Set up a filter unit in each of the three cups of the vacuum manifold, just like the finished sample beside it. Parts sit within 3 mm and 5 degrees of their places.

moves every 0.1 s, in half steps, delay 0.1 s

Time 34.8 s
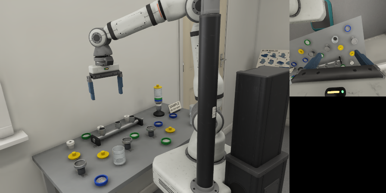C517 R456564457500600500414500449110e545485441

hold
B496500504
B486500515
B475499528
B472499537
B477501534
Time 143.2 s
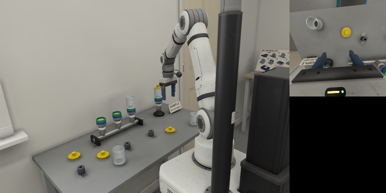C517 R535603553500600500428499431075e551496475

R613528495
R610532494
R606538495
R586548494
R560554495
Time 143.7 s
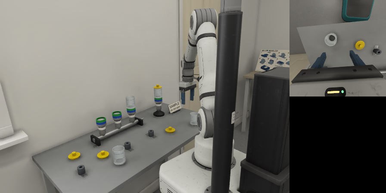C517 R563611551499600500428499431078e561498478

R529550500
R510540500
R500526500
R499516498
hold
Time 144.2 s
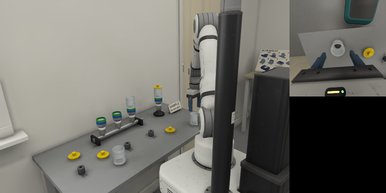C517 R568622551500600500428499431078e563501483

hold
hold
R500512500
R502526499500500500497
R501540497
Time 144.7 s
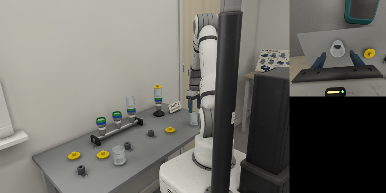C517 R568624551500600500428500431078e563502485

R499544498
R499540498500500500497
R500534500
R500522500502500499497
R500512500
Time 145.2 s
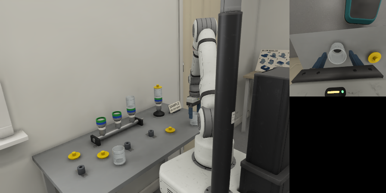C517 R568634551500600500428500431070e563505490

hold
hold
R501500502500500500497
hold
R500500500500500500497
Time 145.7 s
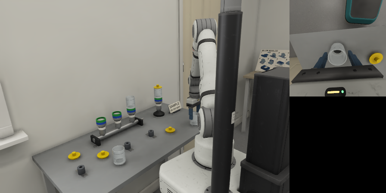C517 R568634551500600500428500431067e563506490

hold
R500498500500500500497
hold
R500500500500500500497
hold
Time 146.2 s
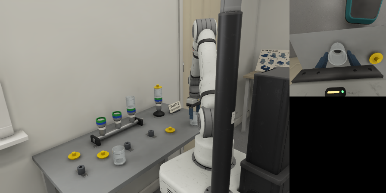C517 R568634551500600500428500431058e563506490

R500500500500500500497
hold
R500500500500500500497
hold
R499496498
R493482497
R484466494
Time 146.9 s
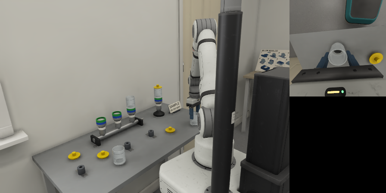C517 R568634551500600500428500431056e563505489

R454454486
R424450477
R402452471
R396456470
R395460471
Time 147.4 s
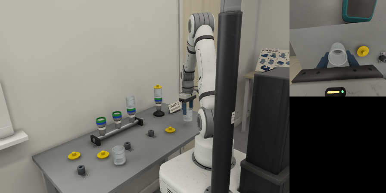C517 R552623546501600500428501431056e554498479

R394460469
R393458472
R392458475
R390458479
R390460481
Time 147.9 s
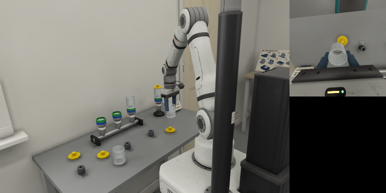C517 R525612539501600500428501431056e545494470

R390460486
R390460489
R391460493
R390458496
R390458499
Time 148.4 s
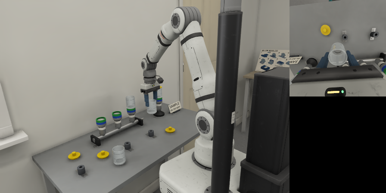C517 R497602535501600500428500431056e535495467

R389460501
R390460503
R390460506
R388464507
R390472506
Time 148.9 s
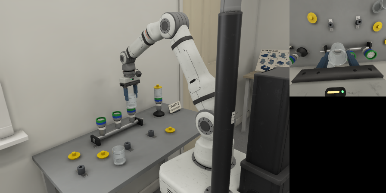C517 R468591536501600500428500431056e523501470

R409494505
R433516502
R465532502
R486534500
R500526500
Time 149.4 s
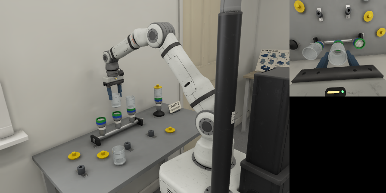C517 R451593537500600500428500431056e513508475

R502516499
hold
R500502500
hold
hold
R500512500
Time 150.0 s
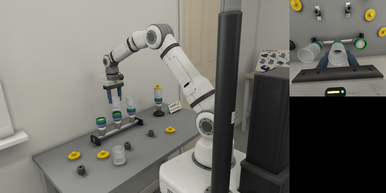C517 R451596537500600500428500431056e513508475

R500524500
R500528500
R502520499
R502514499
R500512500
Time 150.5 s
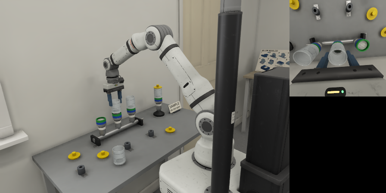C517 R451601537500600500428500431056e512509476

R500510500
R500506500500500500511
hold
R500504500
hold
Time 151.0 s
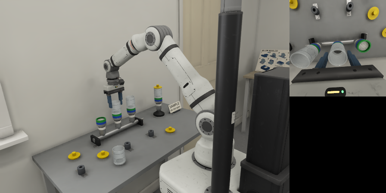C517 R451603537500600500428500431067e512510476

R502496499
R500480500
R501460497
R500440490500500500503
R503436476500500500504
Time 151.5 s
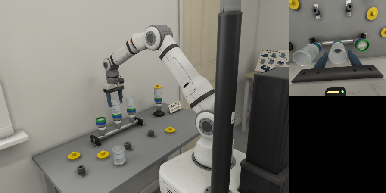C517 R451600537500600500428500431067e512509475

R507454444
R512484409500500500506
R513510389
R514522386
R515528385
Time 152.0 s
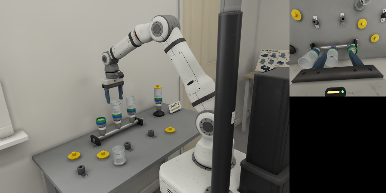C517 R453592518500600500428500431073e520498461

R514530383500500500505
R514530383
R515530385
R515530385
R514532386
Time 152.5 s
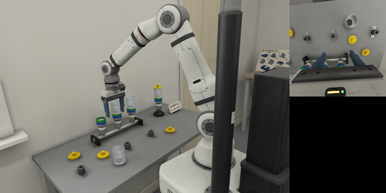C517 R457600488500600501428500431078e526492447

R513540389
R513552399
R511564422
R505568448
R502560474
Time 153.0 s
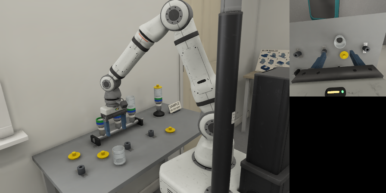C517 R460613464500600501428500431078e523492441

R500544490
R502528499
R500516500
R500508500
hold
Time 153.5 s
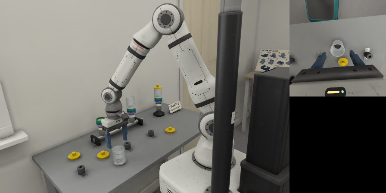C517 R460622462500600500428500431078e519494442

hold
hold
R501512502
R501526502500500500497
R502538499
R500542500
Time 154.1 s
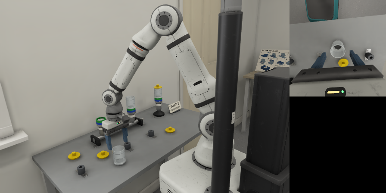C517 R460626462500600500428500431075e516496444

R502540499500500500497
R500532500
R500520500
R500512500
hold
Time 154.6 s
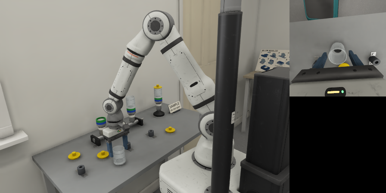C517 R460634462500600500428500431072e510499445

hold
R500500500500500500497
hold
R500500500
hold
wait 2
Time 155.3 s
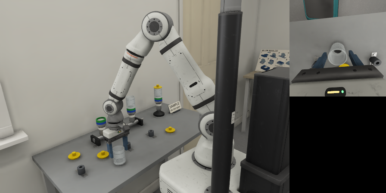C517 R460634462500600500428500431072e510499445

R500498500500500500497
hold
R500500500500500500497
hold
R500500500500500500497
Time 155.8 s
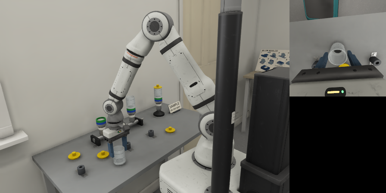C517 R460634462500600500428500431063e510499445

hold
R500498500500500500497
R500500500
R500500500500500500497
hold
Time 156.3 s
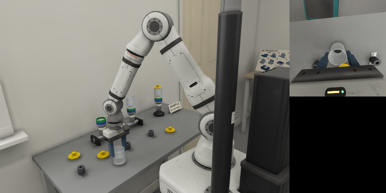C517 R460634462500600500428500431055e510499445

R502500499500500500497
hold
hold
R498490501500500500497
R499472503
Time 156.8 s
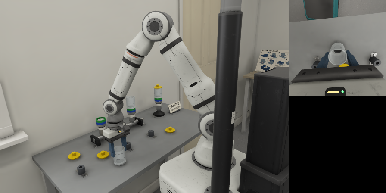C517 R460634462500600500428500431055e510499445

R494446512
R488424525
R476414546
R467416564
R459426577
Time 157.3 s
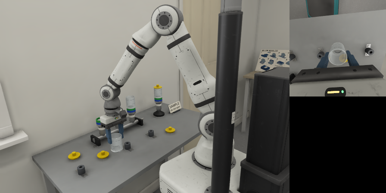C517 R456616470500600500428500431055e519494445

R454438585
R453446591
R453450593
R453452593
R452454592
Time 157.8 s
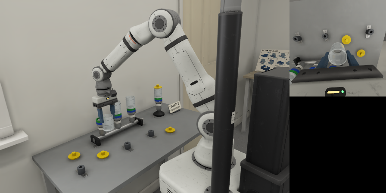C517 R444601493500600500428500431055e515498454

R450454593
R450454593
R455464587
R462480572
R475500549
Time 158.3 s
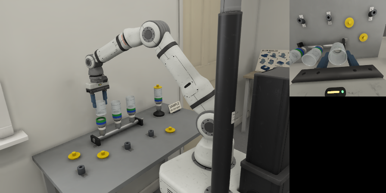C517 R433592515500600500428500431055e506507465

R489518522
R497524507
R500520500
R500512500
hold
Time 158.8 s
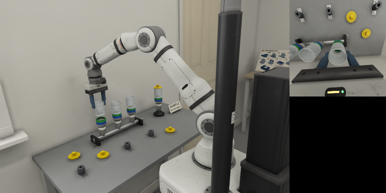C517 R431596518500600500428500431055e504510467

hold
hold
R500512500
R502524499
R502528499
R500518500
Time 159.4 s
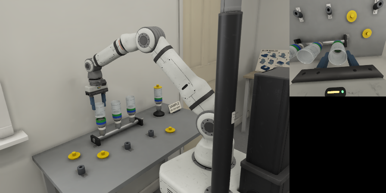C517 R431599518500600500428500431055e503511468

R500514500
R500512500
R500510500
R500506500500500500511
hold
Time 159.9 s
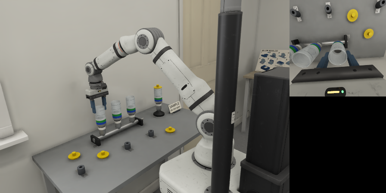C517 R431602518500600500428500431055e502512468

hold
hold
R502496499
R500482500
R499464498500500500497
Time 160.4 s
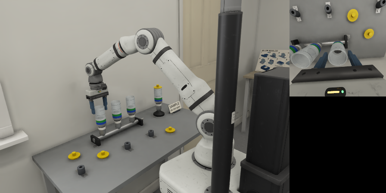C517 R431603518500600500428500431066e502512468

R495444493
R490434485500500500497
R474446462
R455470439500500500497
R439496418
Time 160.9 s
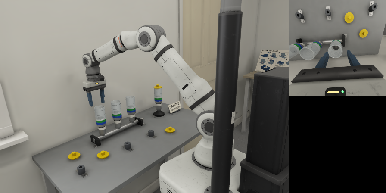C517 R428590513500600500428500431057e503509464

R435510413500500500497
R435522413
R436530415500500500497
R441548422
R449564430498500501497
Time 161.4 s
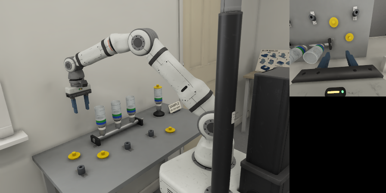C517 R411594491501600500428501431051e493514456

R460582442
R469592456498500501497
R478602469500500500500
R485604479500500500497
R492594488
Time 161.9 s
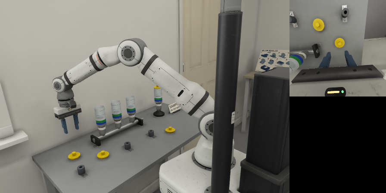C517 R403617479501600500428500431042e483523453

R497578495
R499556498
R500538500
R500522500
R500512500501500502497
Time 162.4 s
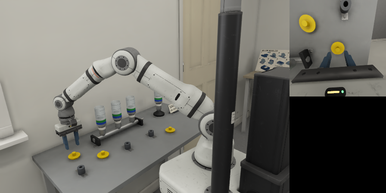C517 R402632478500600500428500431042e479529454

R500504500
hold
hold
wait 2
R500512500
R500526500500500500493
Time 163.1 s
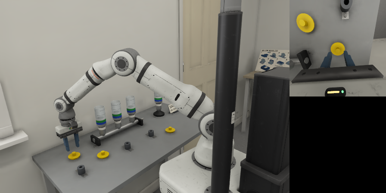C517 R402634478500600500428500431039e479530454

R500540500
R500542500
R500532500
R502516499
hold
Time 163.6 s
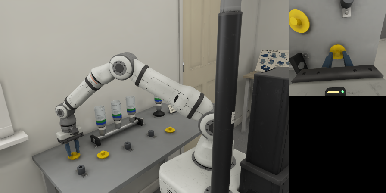C517 R402643478500600500427500431032e476534455

hold
R500500500
R500500500500500500468
hold
hold
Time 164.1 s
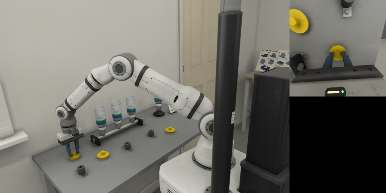C517 R402643478500600500427500431026e476534455

hold
hold
hold
R500490500
R500474500
R501446502
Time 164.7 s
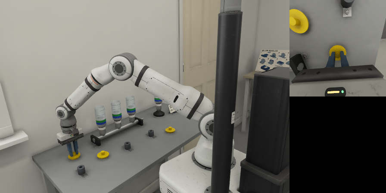C517 R402642478500600500427500431016e477533455

R503418505
R506398508
R511392512
R516392520
R520392530
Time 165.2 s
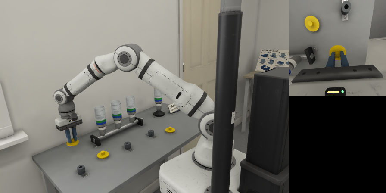C517 R403620480500600500428500431016e485521454

R526396538
R533404545
R543414555
R550426565
R556436573
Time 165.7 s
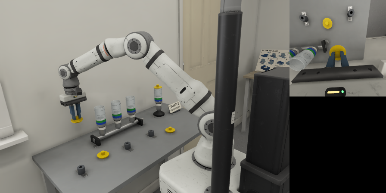C517 R412595491499600500428500431016e496512457

R557446579
R561454582
R561460582
R554478572
R540504555
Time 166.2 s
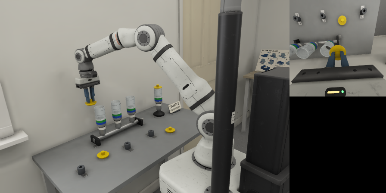C517 R427583512499600500428500431016e505508464

R526526533
R510534515
R502528503
R501520497
R499510498
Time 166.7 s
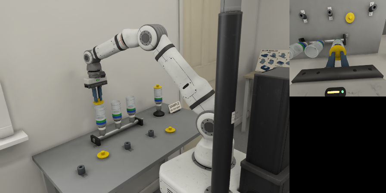C517 R431588518500600500428500431016e505508466

hold
R500500500
hold
hold
R500506500
R500514500
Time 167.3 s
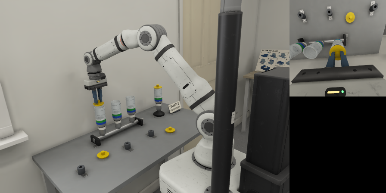C517 R431590518500600500428500431016e505509466

R502516499
R502514499
R500514500
R500516500
R500512500
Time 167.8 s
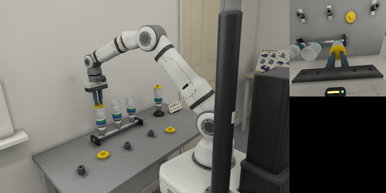C517 R431594518500600500428500431016e504509467

R500506500500500500512
R500504500
hold
hold
R500496500
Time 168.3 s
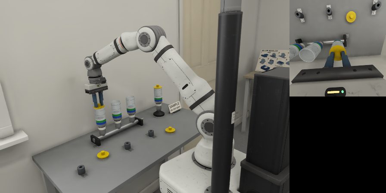C517 R431595518500600500428500431028e504510467

R500482500
R502464499500500500504
R508454490
R517458479500500500503
R529490458
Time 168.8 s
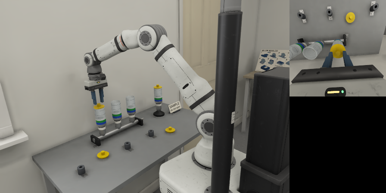C517 R432588516500600500428500431035e507507465

R541524440
R544552426
R540562421500500500505
R525568417
R510568413
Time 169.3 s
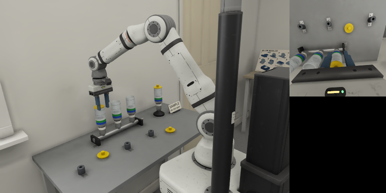C517 R441598500500600500427500431040e514499456

R493570412
R484572417
R481582430
R485592447
R490588468
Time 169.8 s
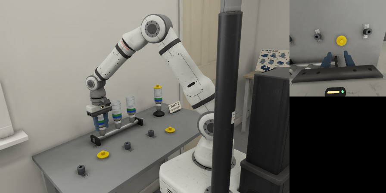C517 R439617480500600501427500431040e506503451

R496578483
R498558494
R501540497
R500522500
R500512500
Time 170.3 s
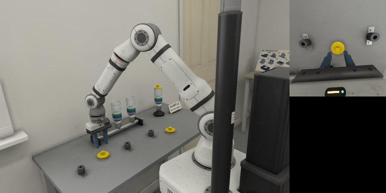C517 R438633477500600500427500431040e498508453

R498506501
hold
hold
hold
R500512500
R500526500500500500492
